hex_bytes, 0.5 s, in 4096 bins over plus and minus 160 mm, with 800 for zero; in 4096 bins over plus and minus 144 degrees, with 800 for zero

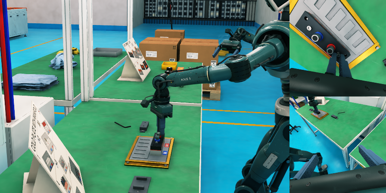R 459 356 2249, -56 57 -60, -73 0 69, 110. L 75 554 1519, 1 100 0, -40 0 92, 9. Base. Camera 626, 0 26 97, 100 -2 0

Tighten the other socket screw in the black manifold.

8008008008008008000008258467FE7FE8004E6DE5800800800
